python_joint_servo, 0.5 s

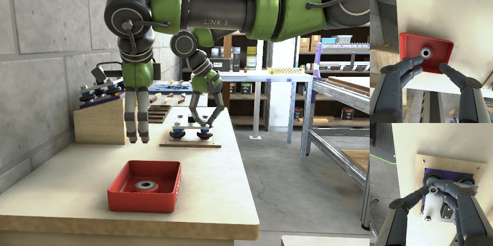R joints -26 42 26 -3 -107 -3, 543 4 68, 1 0 -100, 87 50 0, 7, tips 0 -11 145, 12 14 146, -12 12 146. L joints 25 19 75 40 -94 90, 562 367 125, 0 0 -100, 38 -93 0, 32, tips 0 25 145, 12 -25 146, -12 -25 147. Torso joints 829. Base. Camera 259 896 291, 36 -90 -24, -93 -37 0
right.servo_j([-0.462, 0.732, 0.451, -0.046, -1.872, -0.056])
right.gripper.move(0.007)
right.move_thumb(0.000, -0.011, 0.145)
right.move_index(0.012, 0.014, 0.146)
right.move_middle(-0.012, 0.012, 0.146)
left.servo_j([0.436, 0.324, 1.305, 0.704, -1.646, 1.568])
left.gripper.move(0.032)
left.move_thumb(0.000, 0.025, 0.145)
left.move_index(0.012, -0.025, 0.146)
left.move_middle(-0.012, -0.025, 0.147)
torso.move(0.829)
base.move(0.000, 0.000, 0.000)

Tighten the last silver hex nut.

right.servo_j([-0.342, 0.530, 0.815, 0.583, -1.726, 0.990])
right.gripper.move(0.000)
right.move_thumb(0.000, 0.003, 0.138)
right.move_index(0.012, 0.003, 0.142)
right.move_middle(-0.012, 0.001, 0.142)
left.servo_j([0.436, 0.323, 1.307, 0.704, -1.647, 1.568])
left.move_middle(-0.012, -0.025, 0.146)
